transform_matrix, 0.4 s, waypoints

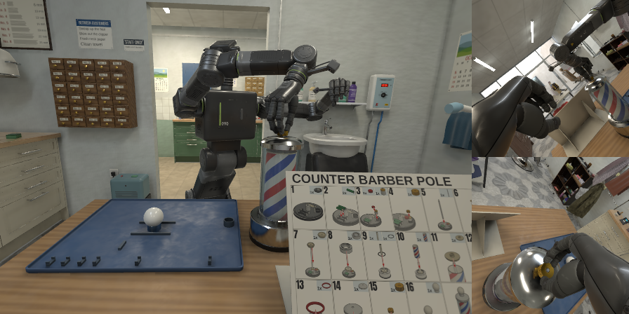R 585 -87 337, 0 0 -100, 26 -96 0, 22, tips 14 27 124, 24 64 126, 6 65 125, -10 41 57, -22 41 51. L 443 270 426, 48 -51 -71, -40 60 -69, 16, tips 15 -31 124, 21 -62 125, 4 -62 126, -12 -62 122, -28 -65 109. Base. Camera 1104 -502 397, -87 45 -22, 45 89 2
right matrix: 0.965 0.263 0.001 0.585 0.263 -0.965 -0.002 -0.087 0.001 0.002 -1.000 0.337; gripper: 0.022; thumb: 0.014 0.027 0.124; index: 0.024 0.064 0.126; middle: 0.006 0.065 0.125; ring: -0.010 0.041 0.057; little: -0.022 0.041 0.051
left matrix: -0.783 -0.395 0.480 0.443 -0.615 0.601 -0.510 0.270 -0.087 -0.694 -0.714 0.426; gripper: 0.016; thumb: 0.015 -0.031 0.124; index: 0.021 -0.062 0.125; middle: 0.004 -0.062 0.126; ring: -0.012 -0.062 0.122; little: -0.028 -0.065 0.109
base: 0.000 0.000 0.000

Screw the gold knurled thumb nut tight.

right matrix: 0.997 -0.072 -0.011 0.585 -0.072 -0.997 -0.003 -0.089 -0.011 0.004 -1.000 0.336; gripper: 0.007; thumb: 0.016 0.041 0.121; index: 0.023 0.056 0.124; middle: 0.005 0.059 0.123; ring: -0.010 0.042 0.057; little: -0.021 0.042 0.051
left matrix: -0.784 -0.394 0.480 0.443 -0.615 0.602 -0.509 0.269 -0.088 -0.694 -0.714 0.426; index: 0.021 -0.063 0.126; middle: 0.004 -0.063 0.126
